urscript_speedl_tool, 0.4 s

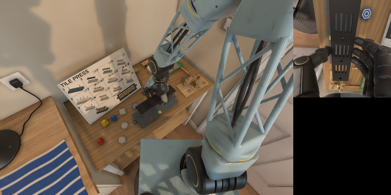R 57 710 430, -1 100 0, -60 -1 80, 53, tips 0 -39 175, 30 37 178, 0 37 178, -30 37 178. Base. Head 1 59. Camera 1646, 0 85 52, 100 0 0

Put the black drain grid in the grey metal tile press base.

speedl(in_tool([0.003, 0.003, 0.010, 0.00, 0.00, 0.00]), a=5)
rq_move(191)
set_thumb([0.000, 0.000, 0.000])
set_index([0.000, 0.000, 0.000])
set_middle([0.000, 0.000, 0.000])
set_ring([0.000, 0.000, 0.000])
set_base([0.000, 0.000, 0.000])
set_head([0.00, 0.00])
